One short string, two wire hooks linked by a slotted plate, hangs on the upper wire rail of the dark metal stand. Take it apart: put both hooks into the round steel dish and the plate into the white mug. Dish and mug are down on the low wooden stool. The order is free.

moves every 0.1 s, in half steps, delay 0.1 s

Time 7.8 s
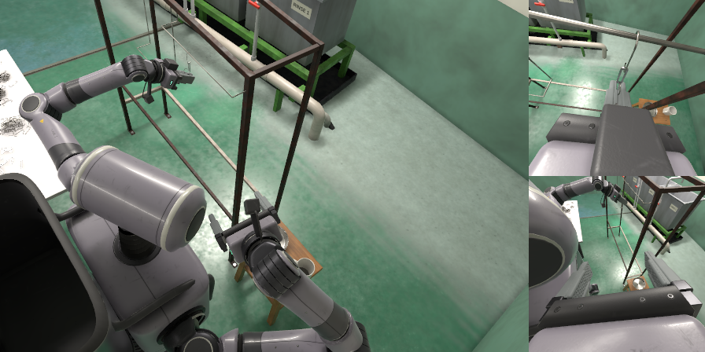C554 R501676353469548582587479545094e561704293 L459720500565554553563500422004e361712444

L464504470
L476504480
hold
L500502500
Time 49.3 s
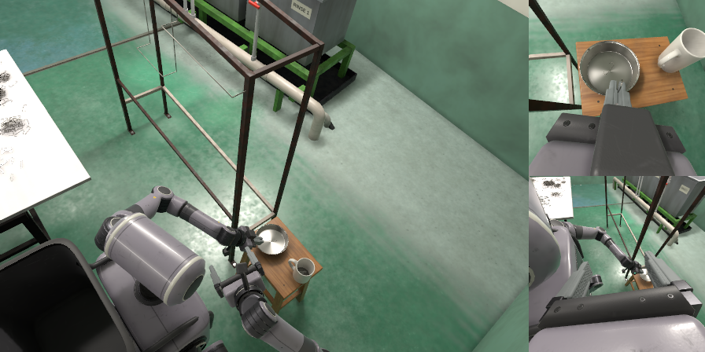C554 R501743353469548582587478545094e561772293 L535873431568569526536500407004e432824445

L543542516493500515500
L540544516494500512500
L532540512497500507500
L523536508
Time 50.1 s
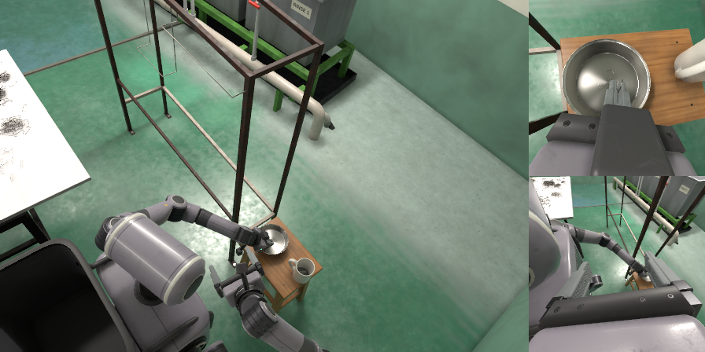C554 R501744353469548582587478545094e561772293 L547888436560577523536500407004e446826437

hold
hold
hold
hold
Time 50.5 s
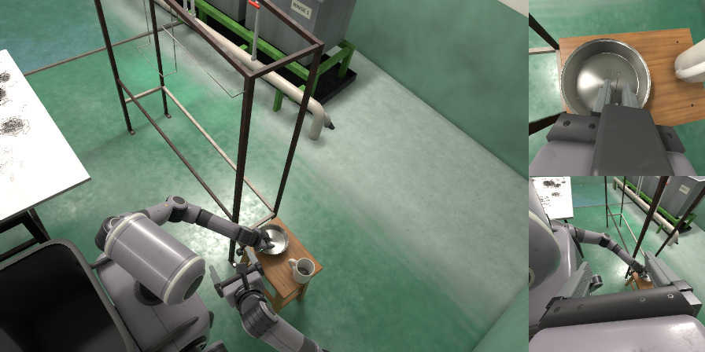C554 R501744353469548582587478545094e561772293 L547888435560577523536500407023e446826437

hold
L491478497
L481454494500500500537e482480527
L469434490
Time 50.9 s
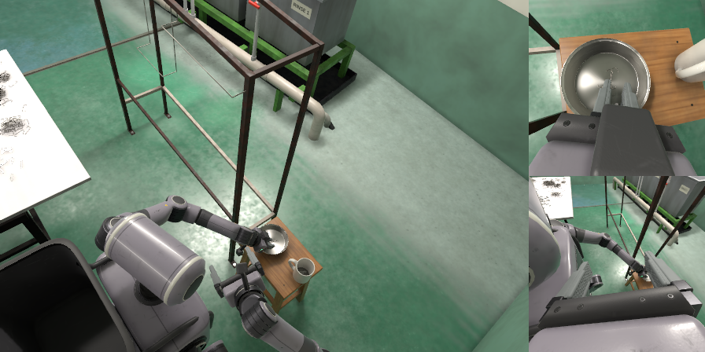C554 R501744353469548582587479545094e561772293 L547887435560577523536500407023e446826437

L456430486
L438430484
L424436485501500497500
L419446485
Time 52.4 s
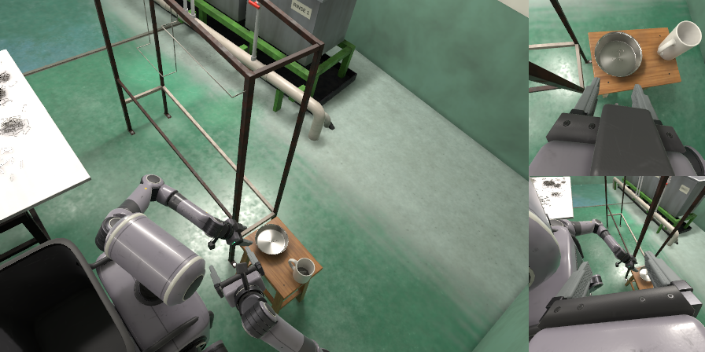C554 R501744353469548582587479545094e561772293 L519861429562575524536500407060e423817453

hold
hold
hold
hold
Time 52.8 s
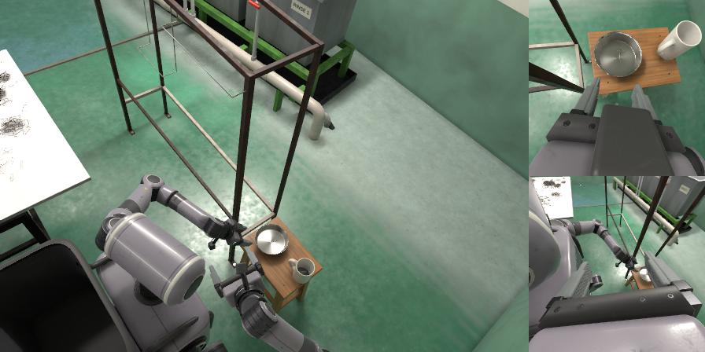C554 R501743353469548582587478545094e561772293 L519861429562575524536500407060e423817453

hold
hold
hold
hold
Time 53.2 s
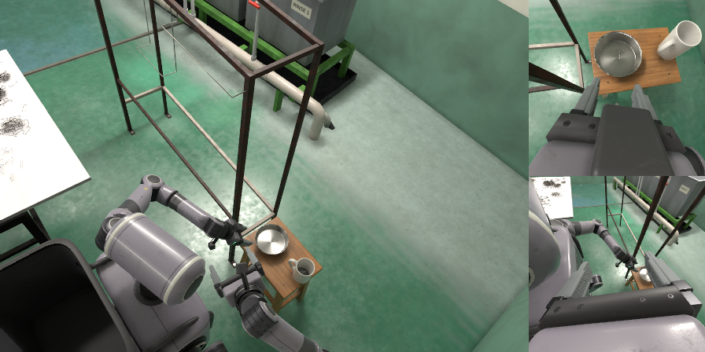C554 R501744353469548582587478545094e561772293 L519861429562575524536500407060e423817453

done
